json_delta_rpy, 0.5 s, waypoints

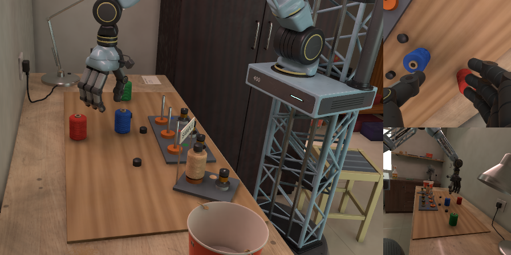R 726 -137 148, 0 0 -100, 92 40 0, 71, tips 0 -51 176, 30 44 178, 0 43 178, -30 44 178. Camera 1171 1009 623, -52 -75 -41, -85 52 11

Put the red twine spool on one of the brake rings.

{"arm": {"position": {"x": 62.8, "y": -23.5, "z": -12.4}, "rotation": {"roll": 0.0, "pitch": -0.4, "yaw": 0.0}, "grip": 0.43, "thumb": {"thumb_x": 0.0, "thumb_y": 5.4, "thumb_z": -0.2}, "index": {"index_x": 0.0, "index_y": -2.9, "index_z": -0.2}, "middle": {"middle_x": 0.0, "middle_y": -2.2, "middle_z": -0.9}, "ring": {"ring_x": 0.0, "ring_y": -2.5, "ring_z": -0.2}}}
